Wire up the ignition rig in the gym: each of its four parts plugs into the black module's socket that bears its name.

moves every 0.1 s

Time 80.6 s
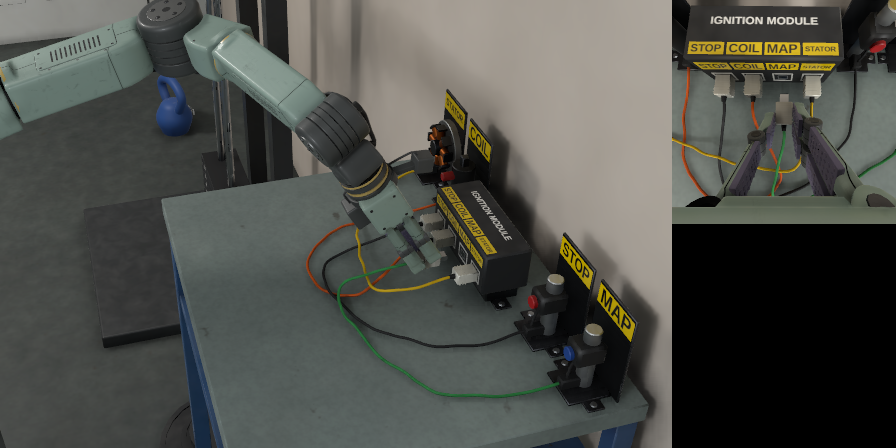C537 R531708509548586516531500405021e443656568

R513505506500500499500
R507502502
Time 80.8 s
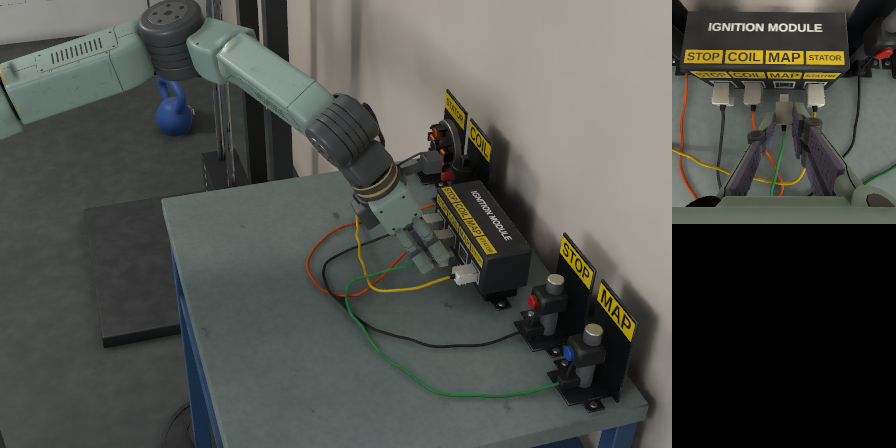C537 R533709510548586516531500405021e443658568

hold
hold
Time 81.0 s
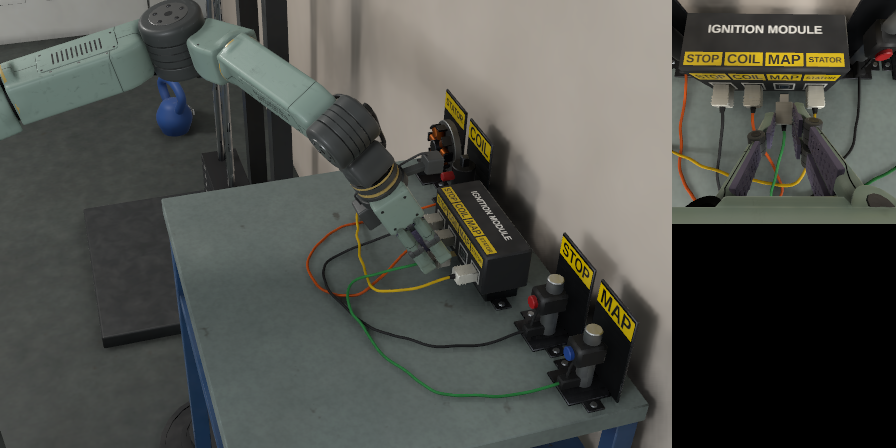C537 R534709510549586516531500405021e443658568

hold
R503500501
R506499502500500501500
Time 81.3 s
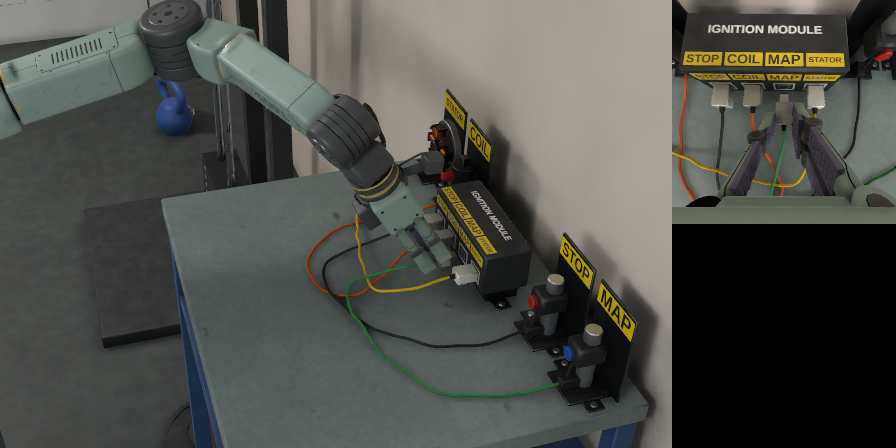C537 R534709510549586516531500405021e443658568

R508500503
R508500503
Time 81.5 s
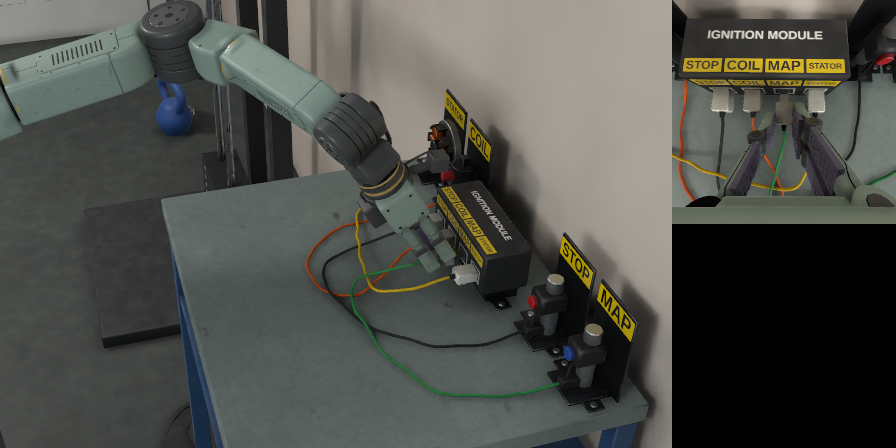C537 R535709511548586516531500405021e444658567

R509501503
R510501503500501499500
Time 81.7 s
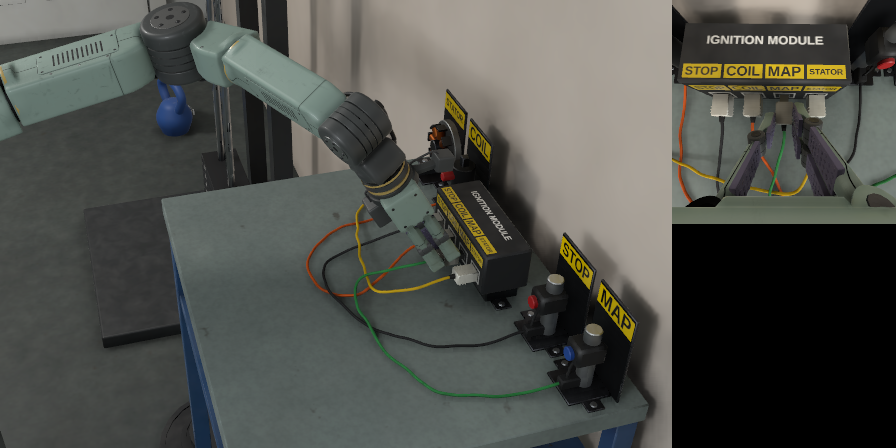C537 R537709512548587516531500405021e444659566

R511501503500500498500
R511502503500500497500
